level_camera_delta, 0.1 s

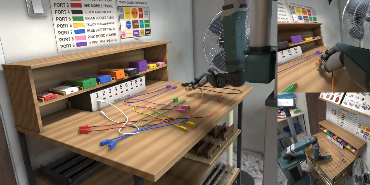R 231 292 1150, -78 53 32, 22 -26 94, 2, tips 16 38 124, 23 54 125, 6 56 125. Base. Camera 1117, -2 25 97, 100 8 0

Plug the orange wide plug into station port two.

R498491497500499500498t499510497i499495498m500493497 B500500500
